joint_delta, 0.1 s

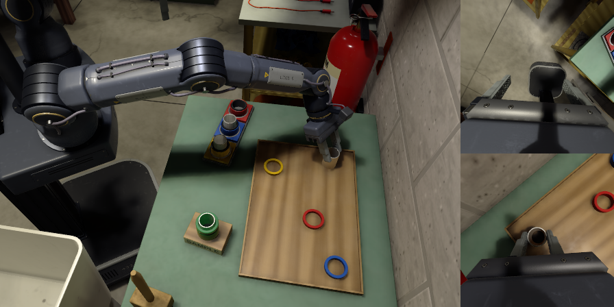R joints 18 71 7 42 -63 56 -96, 684 -458 60, 17 -47 -87, -94 -34 0, 38. L joints -18 21 -5 108 -21 58 26, 416 158 243, 0 0 -100, 0 -100 0, 110. Torso joints 523. Base. Camera 168 -881 870, 25 54 -80, 90 -43 -1

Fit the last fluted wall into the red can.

R497487501509502505499497 B500500500
